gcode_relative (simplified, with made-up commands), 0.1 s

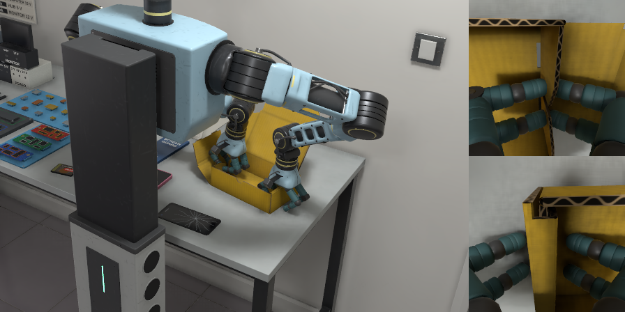R 335 -200 -5, 0 1 -100, 10 100 1, 35, tips 19 -27 111, 19 25 109, -19 25 109, -19 -27 111. L 359 10 22, 3 20 -98, 9 98 20, 0, tips 19 7 107, 19 -6 106, -19 -6 106, -19 7 106. Base. Camera -972 -872 986, 73 47 -50, 56 -83 5

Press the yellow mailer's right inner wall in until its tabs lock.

T1 G91 G1 X0.0 Y0.0 Z0.0 A0.0 B0.0 C0.0 S40.3
T1 M100 (index) 0.0 1.1 1.1
T2 G91 G1 X-0.1 Y-0.3 Z2.1 A0.0 B0.0 C0.0 S0.5
T2 M100 (thumb) 0.0 4.1 3.3
T2 M100 (index) 0.0 -6.4 4.3
T2 M100 (middle) 0.0 -5.6 3.7
T2 M100 (ring) 0.0 6.3 4.1
